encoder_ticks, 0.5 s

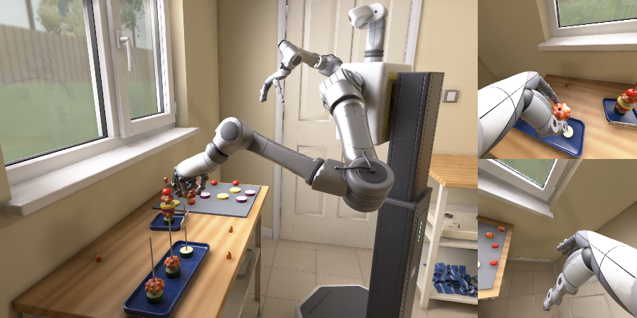R joints 91 50 -58 111 -111 96 -104, 559 -58 429, 0 0 -100, 100 0 0, 104, tips 9 -10 133, 25 112 135, 7 113 135, -11 113 131. L joints -40 41 44 129 40 -69 67, 284 691 218, 39 -16 -91, -38 -93 0, 26, tips 13 -19 134, 16 -74 136, 7 -48 68, -11 -46 60. Torso joints 787. Base. Camera -397 1192 536, 67 -70 -26, -73 -69 -1
3081,2620,1386,3309,786,3136,868,104,9,-10,133,25,112,135,7,113,135,-11,113,131,1589,2520,2548,3511,2508,1266,2816,26,13,-19,134,16,-74,136,7,-48,68,-11,-46,60,787,0,0,2048

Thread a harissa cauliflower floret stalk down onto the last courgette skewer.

3081,2621,1387,3310,787,3136,868,104,9,-10,133,25,112,135,7,113,135,-11,113,131,1619,2525,2518,3479,2484,1276,2815,11,13,-30,132,17,-63,133,7,-49,67,-11,-46,60,787,0,0,2048
